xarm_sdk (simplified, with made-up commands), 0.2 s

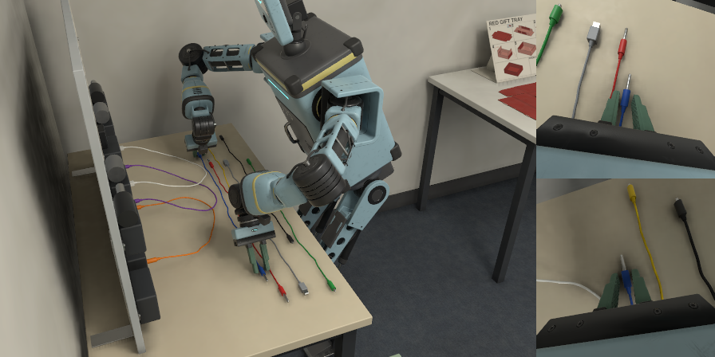R 370 -309 16, 0 -58 -82, -100 1 -1, 23. L 372 396 16, 0 57 -82, 100 0 0, 22. Base. Camera 720 1458 1007, -28 -80 -53, -94 35 -3
right.set_servo_cartesian([369.5, -308.7, 15.7, -179.1, -35.1, -91.2])
right.set_gripper_position(175)
left.set_servo_cartesian([371.5, 395.5, 15.6, 180.0, -34.9, 89.9])
left.set_gripper_position(172)
base.move(0.0, 0.0, 0.0)

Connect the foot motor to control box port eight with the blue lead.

right.set_servo_cartesian([369.7, -305.9, 14.2, -178.9, -34.7, -91.3])
left.set_servo_cartesian([371.5, 395.6, 15.1, 180.1, -34.7, 89.8])
base.move(0.1, 0.0, 0.0)
